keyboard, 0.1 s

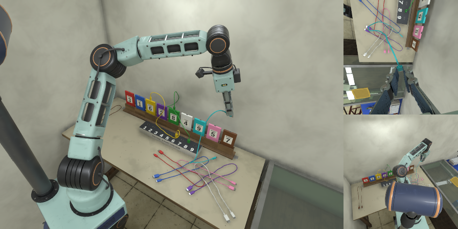R 234 451 611, 34 94 8, 15 -14 98, 15. Base. Camera 865, 2 62 78, 100 -3 0

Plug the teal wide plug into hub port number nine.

> a1 r24 s1 i1 e2 x15
